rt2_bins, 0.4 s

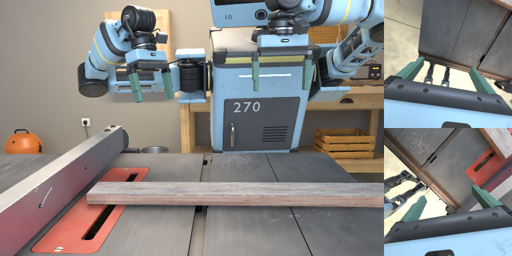R 370 -340 1137, 19 18 -96, 81 -59 5, 110. L 432 -21 1161, 0 0 -100, 0 -100 0, 110. Camera 1226 -232 1237, -98 -1 -22, -1 100 -3

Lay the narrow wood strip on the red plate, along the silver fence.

0 130 144 135 113 118 152 0 128 128 128 128 128 128 0
